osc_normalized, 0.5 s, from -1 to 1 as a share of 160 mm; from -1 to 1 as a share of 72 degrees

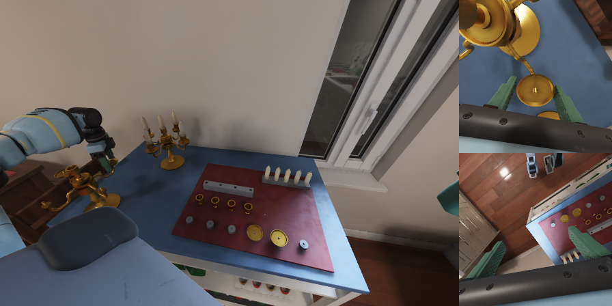R 335 -147 480, 0 0 -100, 0 100 0, 110. L 343 741 162, -3 0 -100, 60 80 -2, 64. Base. Head 30 36. Camera 163 44 590, 70 40 -59, 50 -87 0

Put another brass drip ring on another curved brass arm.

[0.000, 0.000, 0.000, 0.000, 0.000, 0.000, -1.00, 0.001, -0.007, 0.107, 0.000, 0.000, 0.000, -0.25, 0.000, 0.000, 0.000, 0.000, 0.000]
